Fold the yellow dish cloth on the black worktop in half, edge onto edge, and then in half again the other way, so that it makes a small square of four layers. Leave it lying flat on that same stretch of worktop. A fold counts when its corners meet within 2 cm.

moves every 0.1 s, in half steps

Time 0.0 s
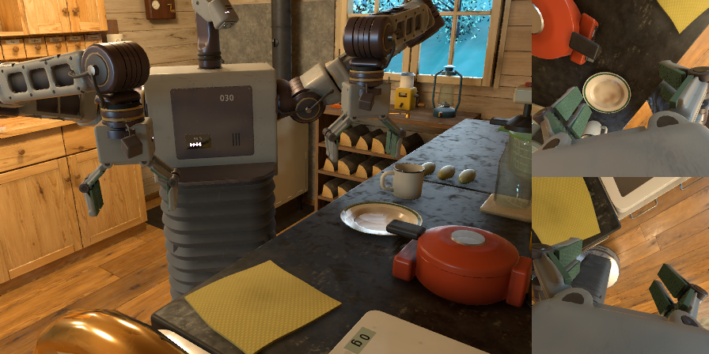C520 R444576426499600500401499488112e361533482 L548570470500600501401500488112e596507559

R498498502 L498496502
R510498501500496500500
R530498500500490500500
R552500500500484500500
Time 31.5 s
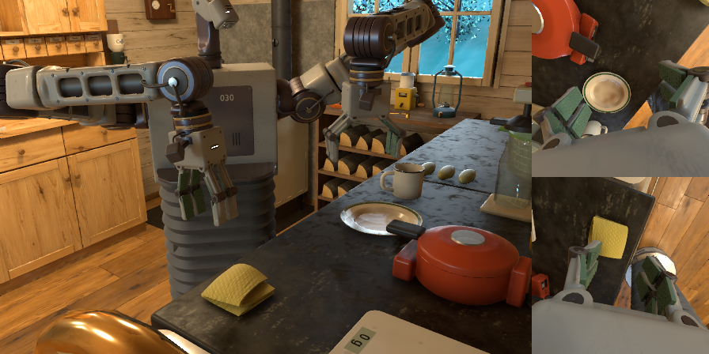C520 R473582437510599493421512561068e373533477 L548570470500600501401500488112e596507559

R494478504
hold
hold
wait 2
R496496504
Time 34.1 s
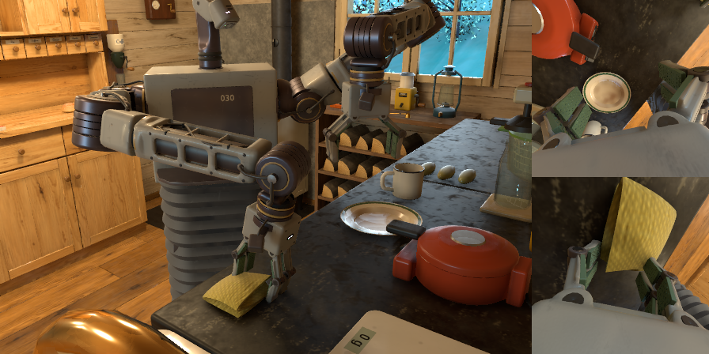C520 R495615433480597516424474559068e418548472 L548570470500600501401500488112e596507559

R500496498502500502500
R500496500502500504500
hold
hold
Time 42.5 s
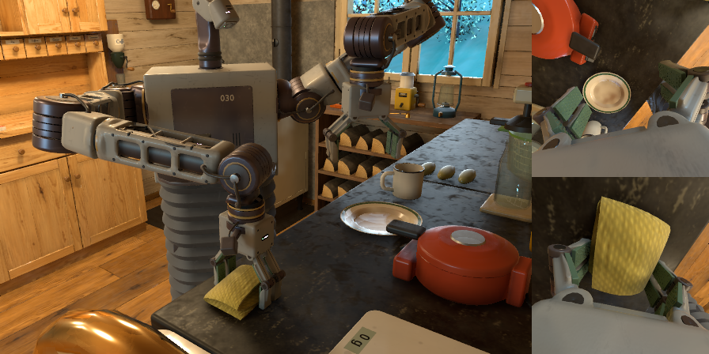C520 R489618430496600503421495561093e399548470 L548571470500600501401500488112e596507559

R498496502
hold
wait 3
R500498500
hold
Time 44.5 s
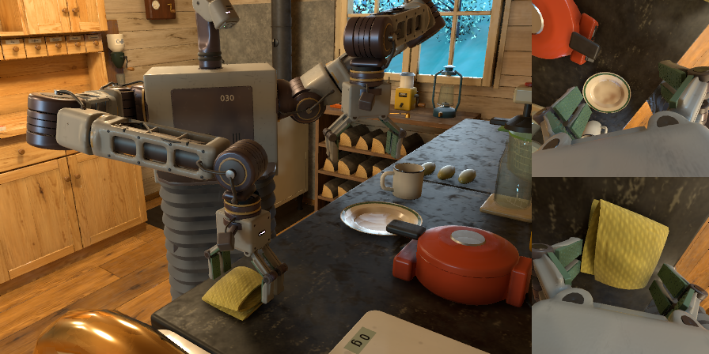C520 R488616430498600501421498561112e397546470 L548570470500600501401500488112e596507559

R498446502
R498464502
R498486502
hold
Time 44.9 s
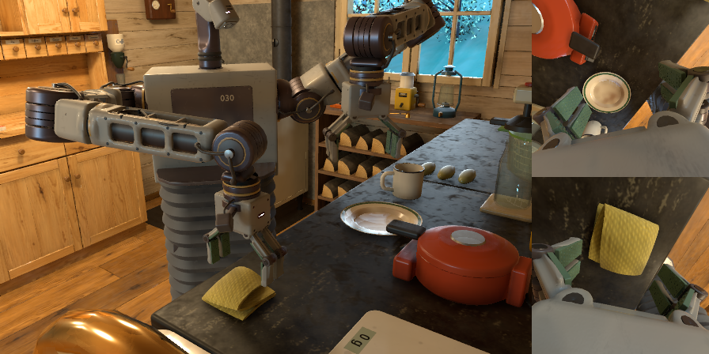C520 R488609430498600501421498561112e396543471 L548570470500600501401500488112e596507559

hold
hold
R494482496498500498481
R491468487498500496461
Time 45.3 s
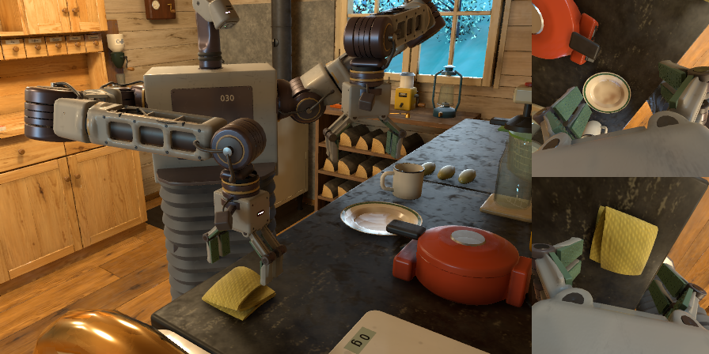C520 R488607429499600500421499561105e396543471 L548570470500600501401500488112e596507559

R487468479
R484476473500500500460
R484482471498500500475e508492501
R484486471498500500474
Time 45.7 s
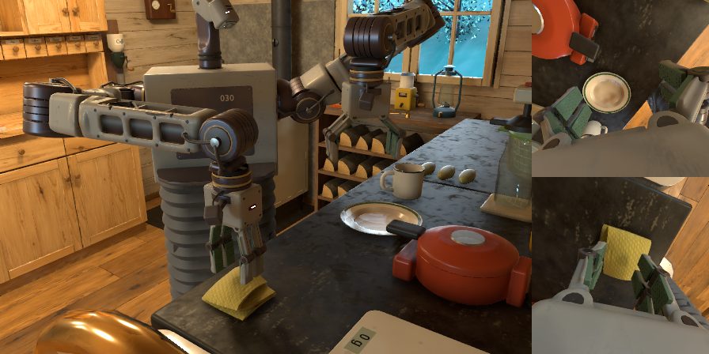C520 R485602423500600500421500561051e396541471 L548570470500600501401500488112e596507559

R486492475
R487500479500500500469
R489508483
R493516489
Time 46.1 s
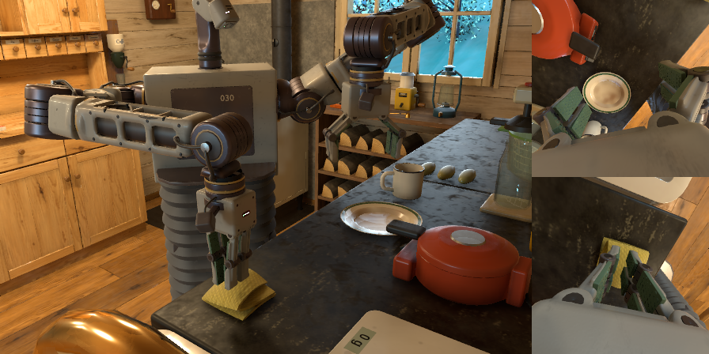C520 R483604418500600500421500561014e396542471 L548570470500600501401500488112e596507559

R496522496
R500526498
R500526496
R498524496
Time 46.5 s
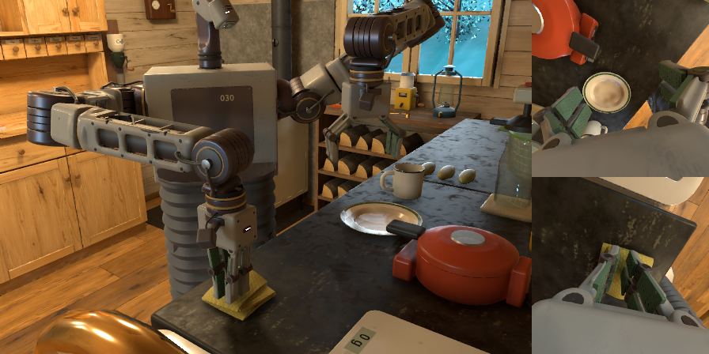C520 R483610417500600500421500561014e397545471 L548570470500600501401500488112e596507559

R498520498
R498514500
R498510500
R498506500
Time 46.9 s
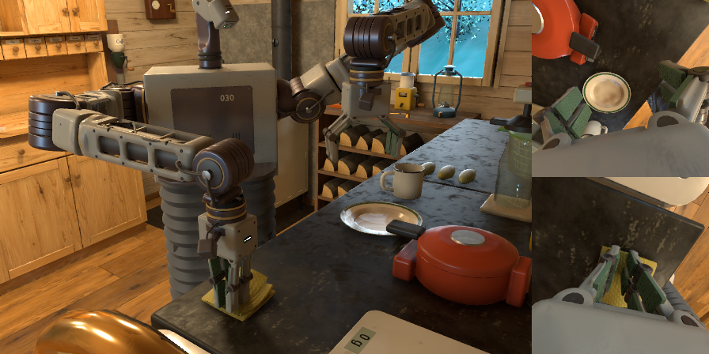C520 R483613416500600500421500561014e398547470 L548570470500600501401500488112e596507559

hold
hold
hold
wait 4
R496498502
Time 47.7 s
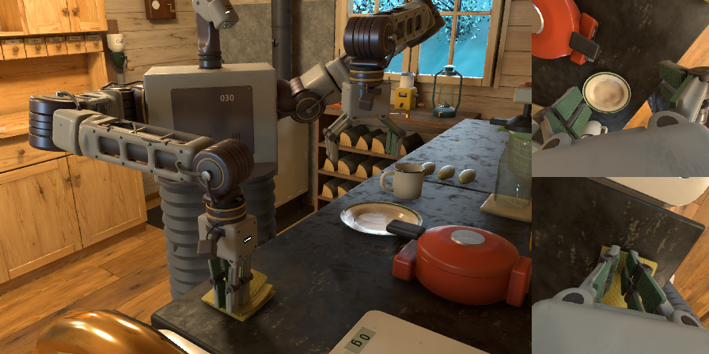C520 R483613416500600500421500561014e398547470 L548570470500600501401500488112e596507559

R496490502
R498480502e504490502
R498470502e506484502
R498454506e506480502
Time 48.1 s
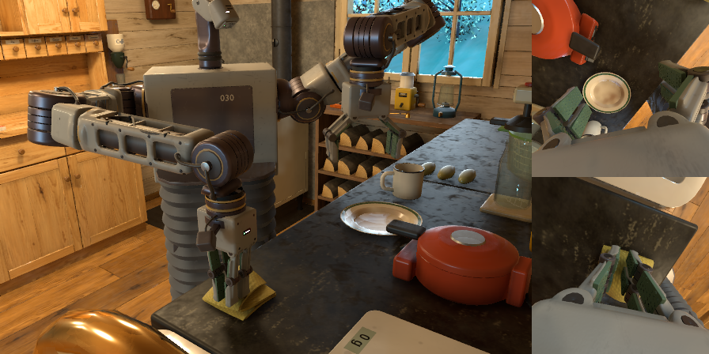C520 R483608416500600500421500561014e397545471 L548570470500600501401500488112e596507559

R497446508e502480504
R497454510
R497466508
R498482506
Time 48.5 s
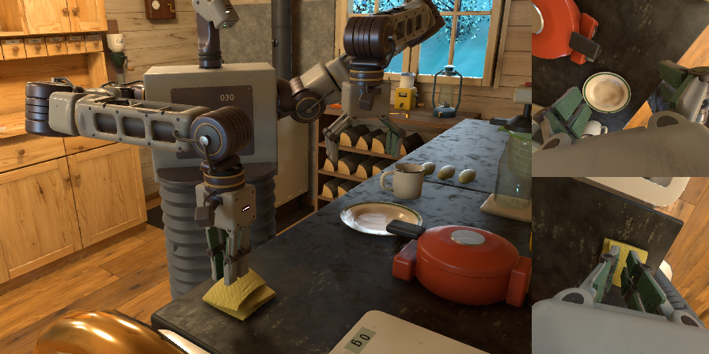C520 R483600418500600500421500561014e397541471 L548570470500600501401500488112e596507559

hold
hold
hold
R498498504502500502520
R505500510509500513500
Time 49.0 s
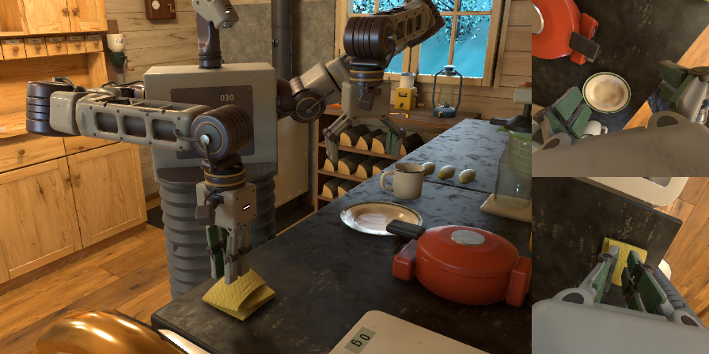C520 R483600418498600502421497561023e397541471 L548570470500600501401500488112e596507559

R515504519517500521539
R522506526515500519500
R522510530509500513526
R518514529506500506500
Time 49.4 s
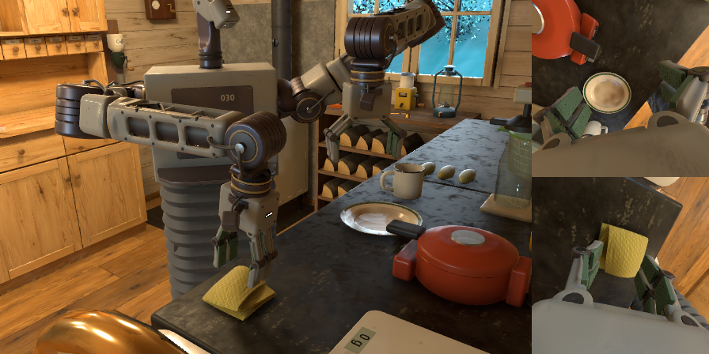C520 R488602423485598511422481560071e410542472 L548571470500600501401500488112e596507559

R514518527504500504525
R511524521
R509528515502500502500
R507528509
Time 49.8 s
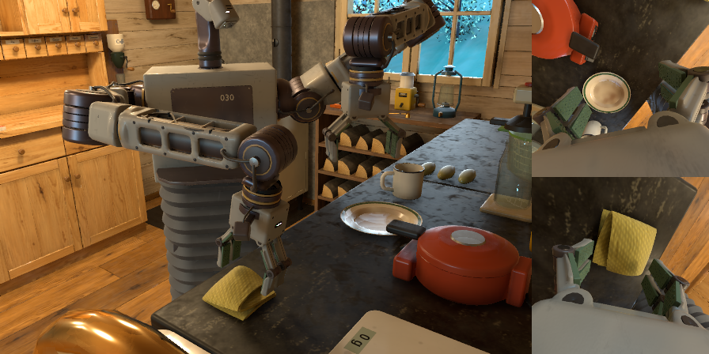C520 R491608427483598513423478559089e414545472 L548570470500600501401500488112e596507559

R504526502498500500496e514510501
R500522498
R498518498498500498494
R496514498
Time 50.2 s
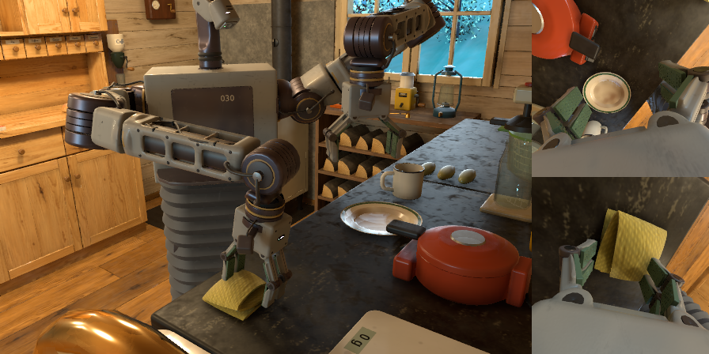C520 R492614426484598512422480560081e415547472 L548570470500600501401500488112e596507559

R496510496500500498497
R498508498498500498500
R498504502496500496500
hold
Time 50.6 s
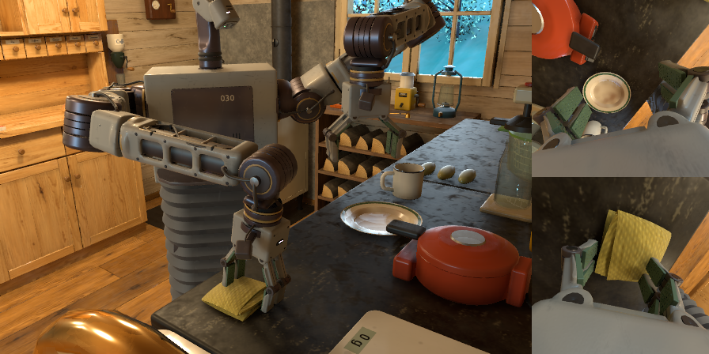C520 R491615426485598511422482560078e414548472 L548570470500600501401500488112e596507559

hold
hold
R498494502496500494500
R496488504491500487500
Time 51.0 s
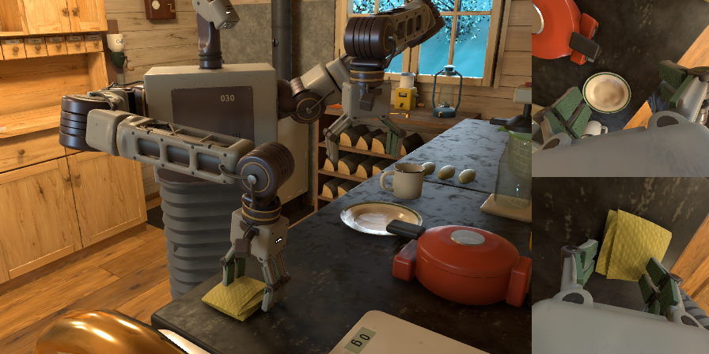C520 R491615426488599509422485560078e412548471 L548571470500600501401500488112e596507559

R494478504487500483500
R494470506485500481485
R491468509485500481500
R487470513485500479468e434482503
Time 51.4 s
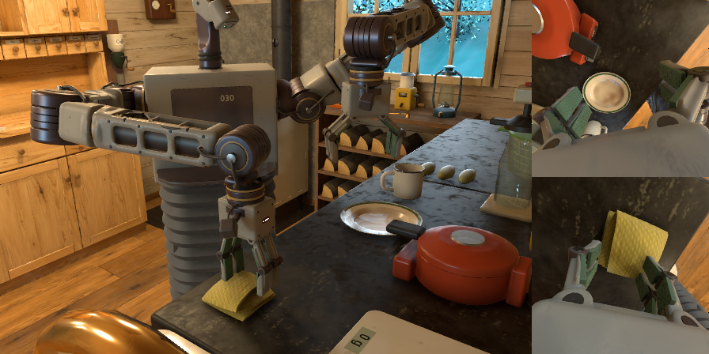C520 R490609427502600498421503561060e399545471 L548570470500600501401500488112e596507559

R483478517485500481500
R479486517487500485478
R481498515
R483506513502500500490
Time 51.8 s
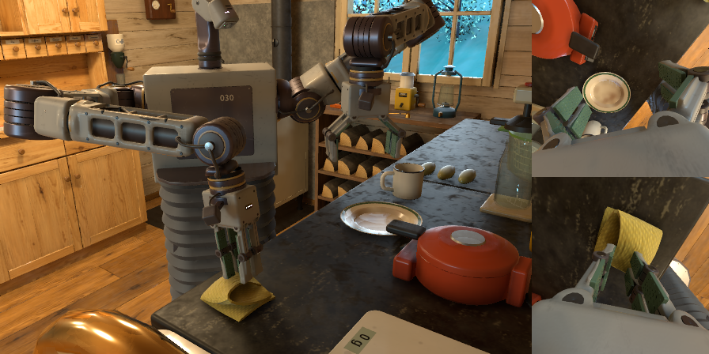C520 R486608430511599490422515560028e386542472 L548570470500600501401500488112e596507559

R492514505509500511497
R500520500515500517500
R504518498515500517503
R504514498511500513508
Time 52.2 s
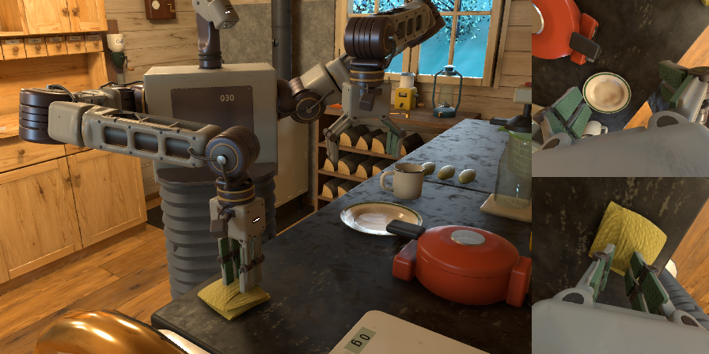C520 R487612430500600500421500561031e393544471 L548571470500600501401500488112e596507559

R502506500505500508500
R502504500502500504506
R502504498
R502504498500500500506
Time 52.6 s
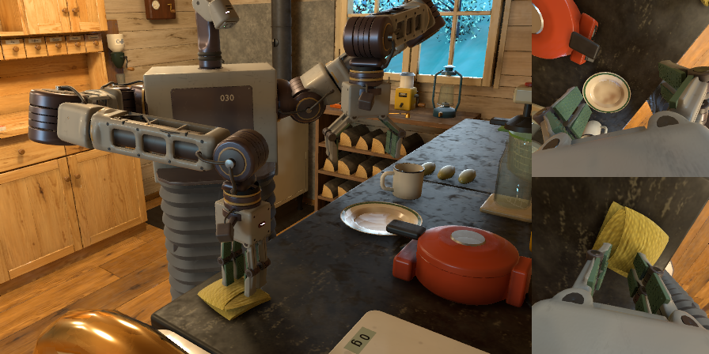C520 R488612429497600502421496561041e398545471 L548570470500600501401500488112e596507559

R502502498
R502502498
hold
hold
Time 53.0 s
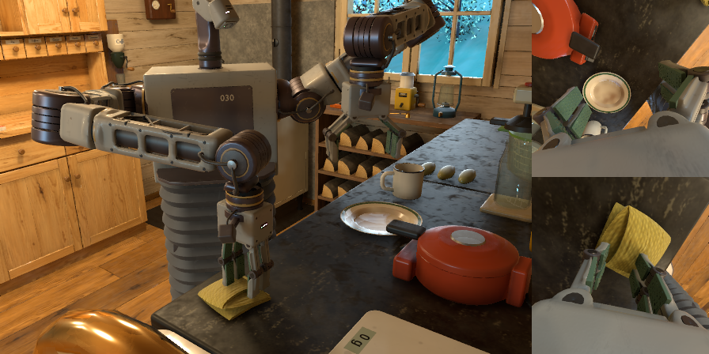C520 R488612428497600502421496561045e399545471 L548570470500600501401500488112e596507559

hold
R500498500
R500494500
R500488500
R502482500
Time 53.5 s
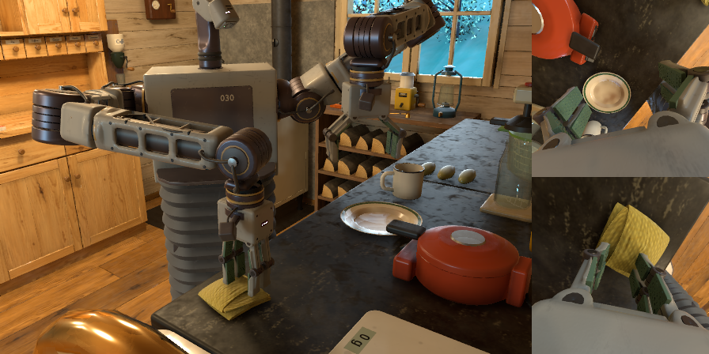C520 R489611428497600502421496561045e400545471 L548570470500600501401500488112e596507559

R504478498
R504472496
R502464498
R500458500e508480505
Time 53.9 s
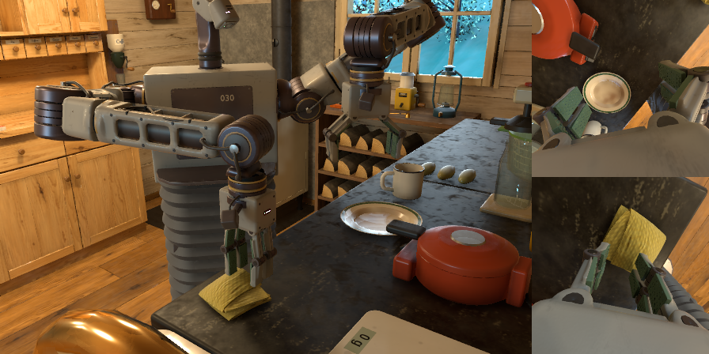C520 R490605427497600502421496561045e401543471 L548570470500600501401500488112e596507559

R500452500
R498452500
R498470502
hold
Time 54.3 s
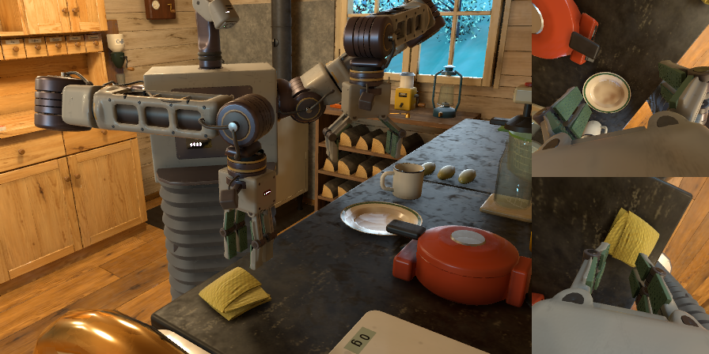C520 R490597427497600502421496561045e401539472 L548570470500600501401500488112e596507559

R498498502
hold
R496498504500502500494
R487500509498512498500
R481504513498520496491
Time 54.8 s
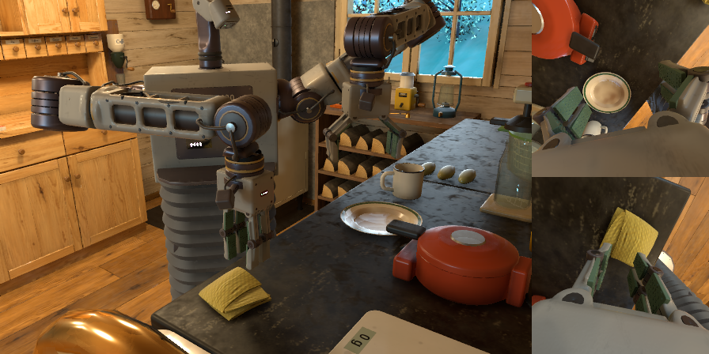C520 R489598428498600501425498566037e400539472 L548570470500600501401500488112e596507559

R477506512498524496500
R475510514496524498494
R473518518494514496500
R471524518494504494500e458502503
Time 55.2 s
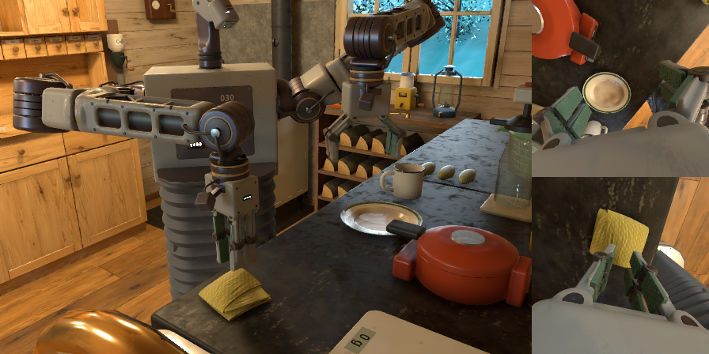C520 R484602431501600498434502575026e391539472 L548570470500600501401500488112e596507559

R479526513e478506500
R494526504500500500503
R504524496
R507522490500500500505
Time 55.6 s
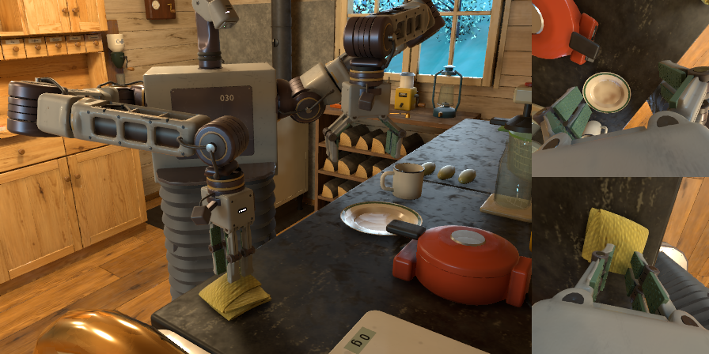C520 R483608431502600498434503575031e388541472 L548570470500600501401500488112e596507559

R507520490502500502500
R507516492506500504503
R507512492506500504500
R504510494506500504505
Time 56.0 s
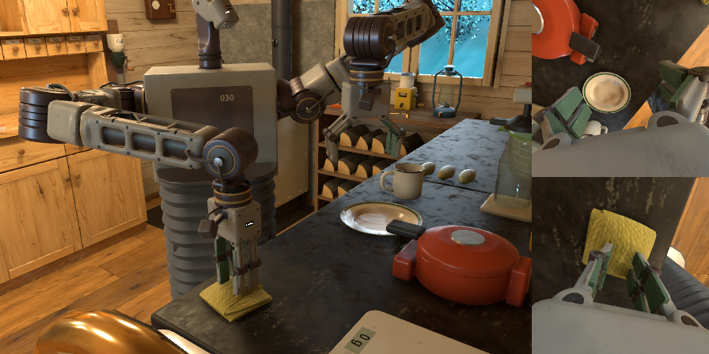C520 R485612429499600502434498575036e393543471 L548570470500600501401500488112e596507559

R502504496
R502502496500500502505
R502502496
R502500498500500500505
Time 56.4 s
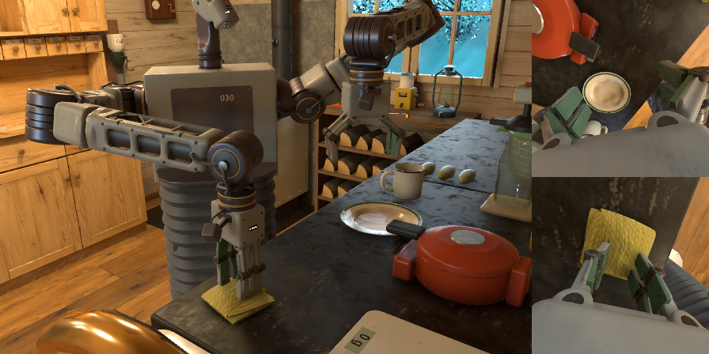C520 R486612428497600502434496575046e397544471 L548570470500600501401500488112e596507559

R502500498
R500500498
R500500500
hold
hold
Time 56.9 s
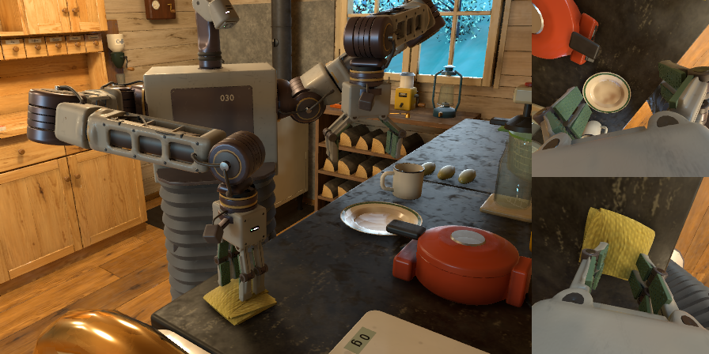C520 R486612427497600502434496575048e397545471 L548570470500600501401500488112e596507559

R498494502
R498490502
R498482502
R498476502
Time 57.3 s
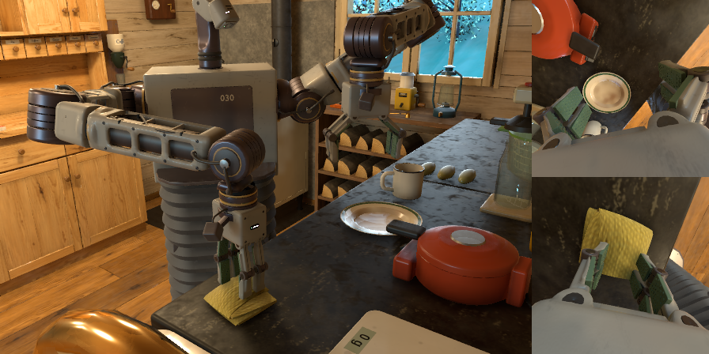C520 R486611427497600503434496575049e397544471 L548570470500600501401500488112e596507559

R498470502
R500468500498498498497
R511474487496494496500
R520484473496490498495e536498501
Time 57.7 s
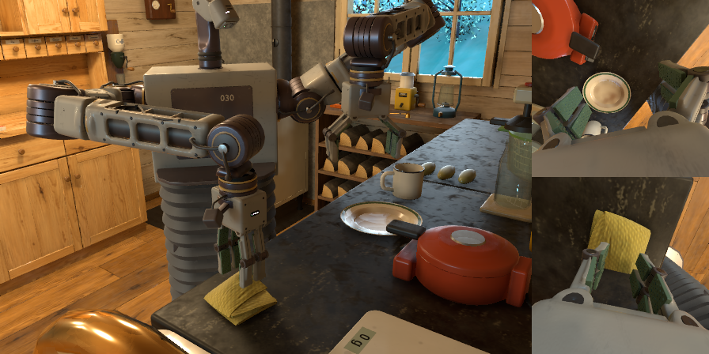C520 R487605426499600501433498574046e398542471 L548570470500600501401500488112e596507559

R524498466502492502500e562506500
R520508465508498507500
R512512479507500509500
R502506494506500506500
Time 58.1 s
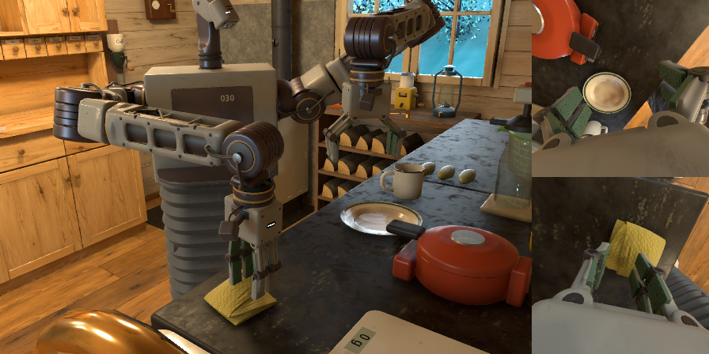C520 R492607419494600506430492571044e411544472 L548571470500600501401500488112e596507559

R498500502
hold
hold
hold
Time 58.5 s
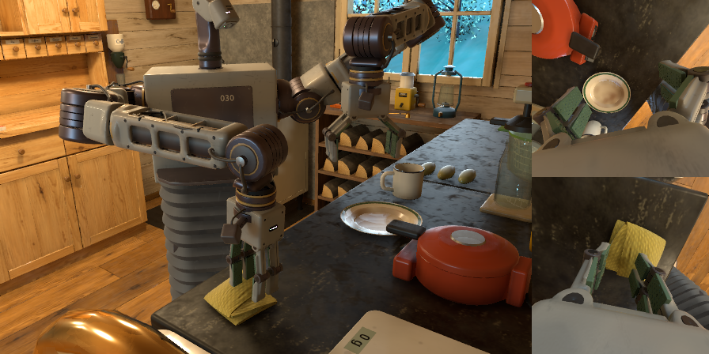C520 R492607419493600507430491571044e412545472 L548570470500600501401500488112e596507559

R496500500506500504516
R494504500511500511517
R494512500511500513500
R496518498509500509500
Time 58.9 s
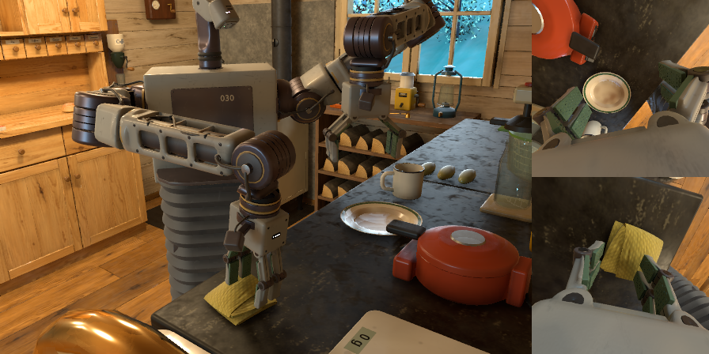C520 R492609418487598513431482570061e419547473 L548570470500600501401500488112e596507559

R498518498508500507500
R498518500504500504493
R500514502
R500508500498500500490
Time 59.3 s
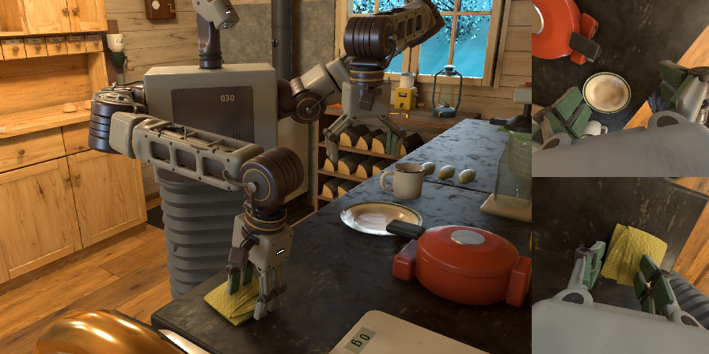C520 R492613417484597517432477570054e425551474 L548570470500600501401500488112e596507559

R500504500
R500504500
hold
hold
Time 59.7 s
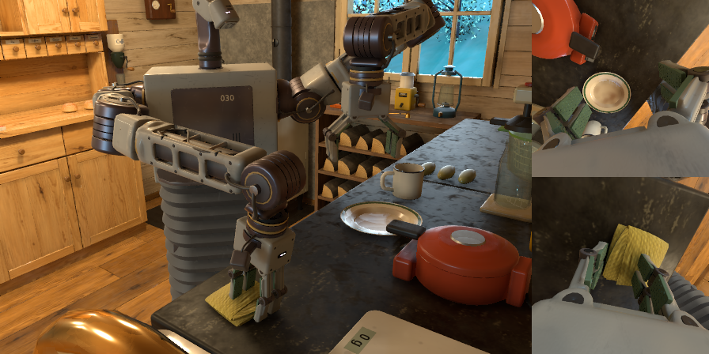C520 R493614417484597517432477570051e426551474 L548570470500600501401500488112e596507559

hold
R498500500502500500492
R500498498504500502500
R502498498504500504493
